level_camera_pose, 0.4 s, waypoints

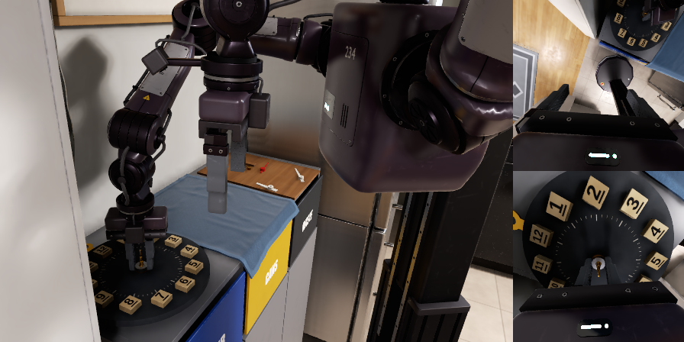R -211 502 646, 0 100 1, 99 0 13, 24. L -25 211 445, 0 100 0, 15 0 99, 110. Base. Camera 553, 2 40 91, 100 -5 0
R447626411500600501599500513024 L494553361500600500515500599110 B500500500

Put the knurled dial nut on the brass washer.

R447626411500600500576500435014
